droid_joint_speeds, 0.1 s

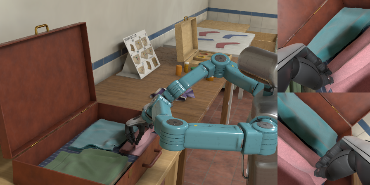R joints 124 23 -115 95 -115 59 -98, 641 -85 62, 3 0 -100, 100 2 3, 0, tips 16 35 126, 22 50 126, 6 48 124. L joints 106 29 -91 96 54 -76 73, 638 104 60, 2 0 -100, -100 -2 -2, 0, tips 16 -35 125, 21 -48 125, 8 -50 126. Torso joints 160. Base. Camera 64 1562 830, 34 -88 -33, -92 -38 6

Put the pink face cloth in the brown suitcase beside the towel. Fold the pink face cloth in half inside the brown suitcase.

[-0.03, 0.00, 0.03, -0.01, 0.24, 0.05, -0.12, 1.00, 0.000, 0.000, 0.000, 0.000, 0.000, 0.000, 0.000, 0.000, 0.000, -0.05, 0.00, 0.02, 0.01, 0.15, -0.06, -0.04, 1.00, 0.000, 0.000, 0.000, 0.000, 0.000, 0.000, 0.000, 0.000, 0.000, 0.000, 0.000, 0.000, 0.00]
